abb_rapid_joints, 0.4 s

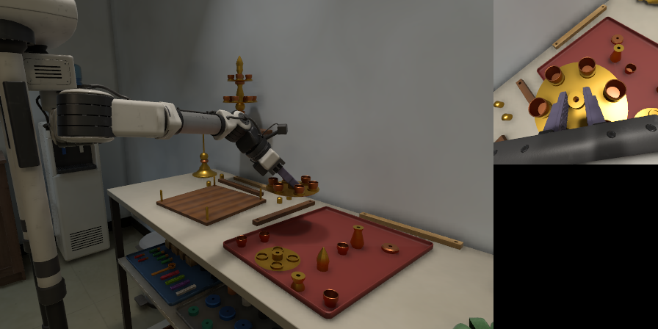R joints 103 98 -95 115 57 -53 -120, 686 -400 146, 60 -38 -71, -53 -85 0, 24. Torso joints 603. Base. Camera 58 -953 387, 63 75 -22, 77 -64 -1
MoveAbsJ [102.7,97.8,-94.8,115.4,57.1,-53.3,-120.4], vmax, fine, tool0;
g_MoveTo 24.2;
Set_torso [602.8];
Set_base [0.0,0.0,0.0];

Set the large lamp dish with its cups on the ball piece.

MoveAbsJ [103.6,104.4,-85.6,129.2,63.4,-60.5,-113.8], vmax, fine, tool0;
g_MoveTo 11.7;
Set_base [-0.1,0.0,0.0];
